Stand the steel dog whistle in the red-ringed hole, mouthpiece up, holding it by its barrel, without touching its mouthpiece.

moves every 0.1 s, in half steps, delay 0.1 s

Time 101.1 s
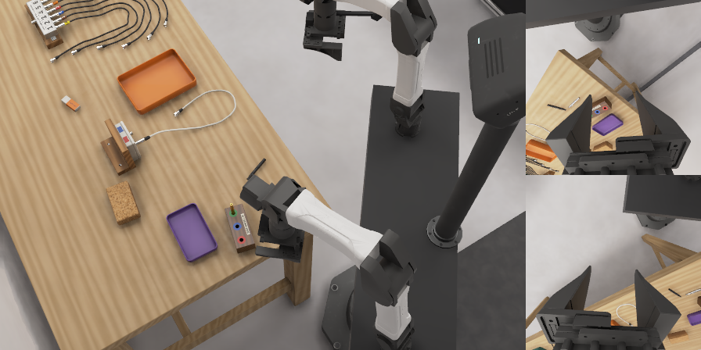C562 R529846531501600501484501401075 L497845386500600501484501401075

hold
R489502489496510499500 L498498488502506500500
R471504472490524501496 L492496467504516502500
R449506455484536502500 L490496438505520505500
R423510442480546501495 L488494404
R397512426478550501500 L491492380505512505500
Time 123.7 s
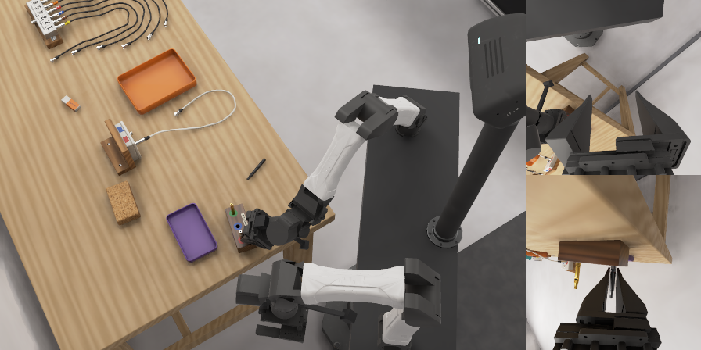C562 R461878405412546511485496401023 L498844343501600501483501401075

R523488507502506500500
R539484511504508499500
R559480516506510497513
R585466517511506493500
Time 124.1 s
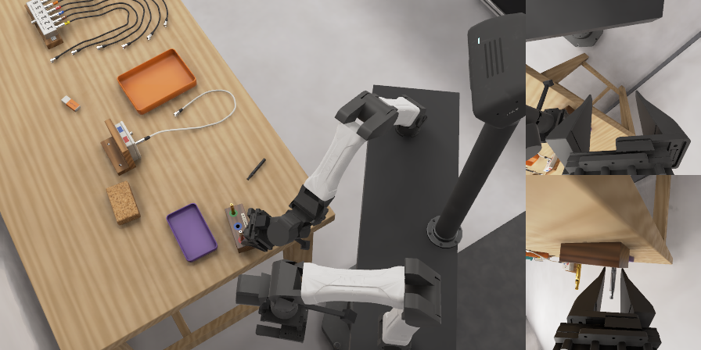C562 R462878405412546512484496401027 L498844343501600501483501401075

R603444515513502494500
R597404500506500499500
R579368484497498506500
R549356476491498511500
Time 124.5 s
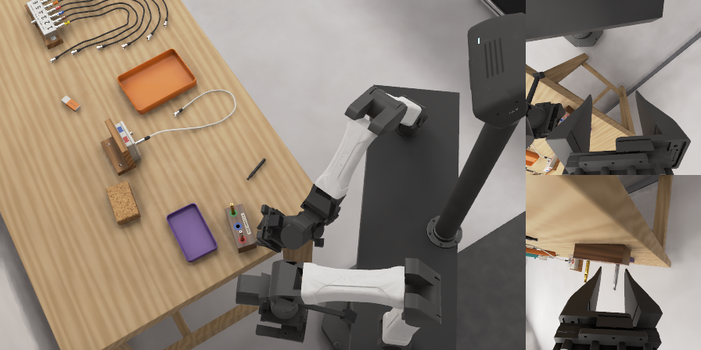C562 R472875405414548514484501401040 L498844343501600501483501401075

R527364479486500512500
R512396487489502511500
hold
hold
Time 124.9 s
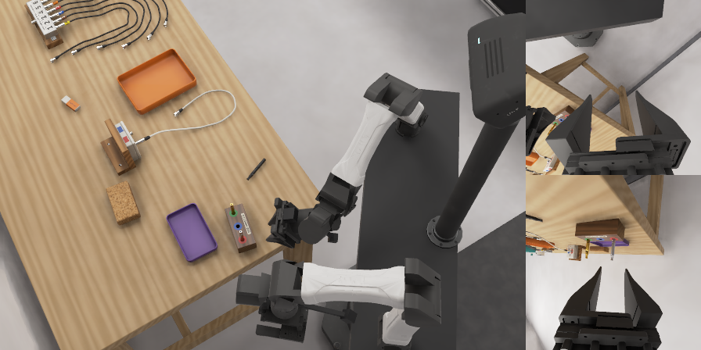C562 R478860402412546510486496401040 L498844343501600501483501401075

hold
hold
hold
hold
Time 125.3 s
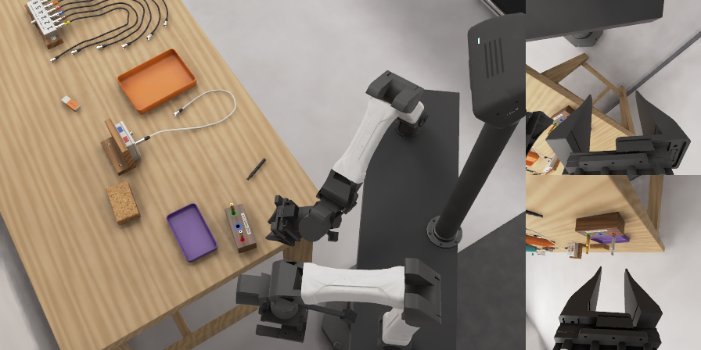C562 R478858402412546511486496401040 L498844343501600501483501401075

hold
hold
hold
hold
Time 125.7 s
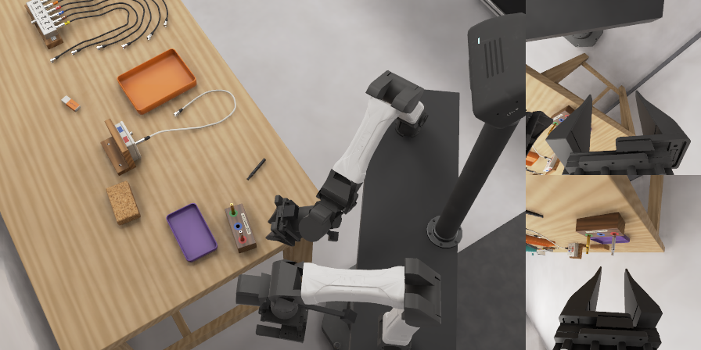C562 R478858402412546511486496401040 L498844343501600501483501401075

hold
hold
hold
hold
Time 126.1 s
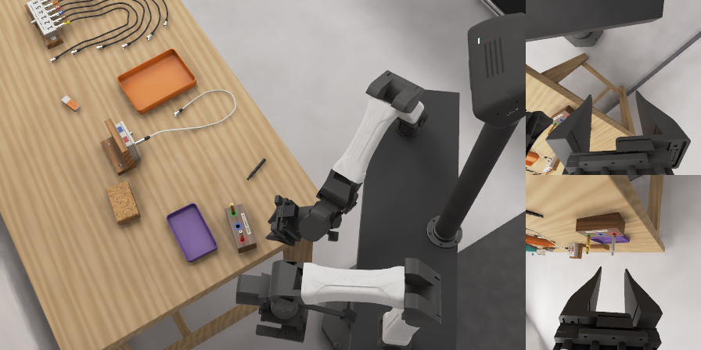C562 R478858402412546511486496401040 L498844343501600501483501401075

done
